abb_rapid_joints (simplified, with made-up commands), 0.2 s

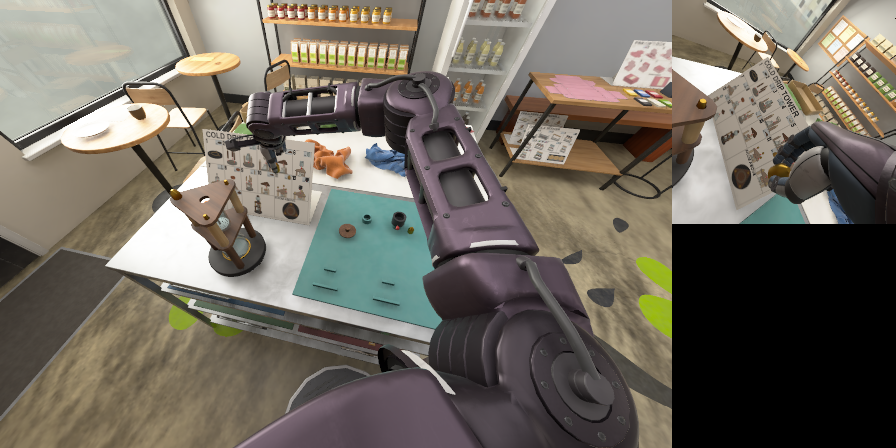R joints 102 29 -109 81 68 -63 69, 638 -118 1129, -1 -2 -100, 99 -15 -1, 13, tips 13 26 104, 20 50 105, 5 54 105, -8 36 47, -18 35 43. Torso joints 791. Base. Head -28 52. Camera 119 -37 1506, 55 -29 -78, -46 -89 0
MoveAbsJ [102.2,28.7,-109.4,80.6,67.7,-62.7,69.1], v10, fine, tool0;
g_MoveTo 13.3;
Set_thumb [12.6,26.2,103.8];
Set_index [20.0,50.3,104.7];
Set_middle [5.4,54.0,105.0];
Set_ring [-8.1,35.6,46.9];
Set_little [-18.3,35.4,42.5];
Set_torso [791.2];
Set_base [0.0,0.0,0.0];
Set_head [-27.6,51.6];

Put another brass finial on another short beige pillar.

MoveAbsJ [100.9,19.7,-107.4,72.2,68.9,-63.9,68.0], v300, fine, tool0;
g_MoveTo 0.0;
Set_thumb [12.6,38.0,100.0];
Set_index [18.7,46.9,103.5];
Set_middle [4.8,45.4,102.1];
Set_ring [-8.1,35.8,46.7];
Set_little [-17.8,34.8,43.0];
